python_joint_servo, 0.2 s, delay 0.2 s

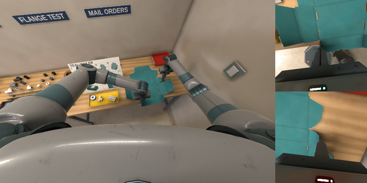R joints 40 19 -40 63 37 -88 11, 678 -250 47, 1 0 -100, 21 -98 0, 0. L joints 59 11 -108 100 55 -75 111, 417 -27 47, 0 0 -100, 22 -98 0, 2. Torso joints 927. Base. Head 1 63. Camera 120 0 832, 45 1 -89, 2 -100 0
right.servo_j([0.703, 0.338, -0.696, 1.100, 0.650, -1.531, 0.191])
right.gripper.move(0.000)
left.servo_j([1.037, 0.197, -1.883, 1.738, 0.960, -1.300, 1.931])
left.gripper.move(0.002)
torso.move(0.927)
base.move(0.000, 0.000, 0.000)
head.move(0.019, 1.095)

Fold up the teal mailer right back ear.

right.servo_j([0.693, 0.333, -0.632, 1.112, 0.757, -1.548, 0.154])
left.servo_j([1.037, 0.198, -1.883, 1.740, 0.953, -1.296, 1.928])
left.gripper.move(0.000)
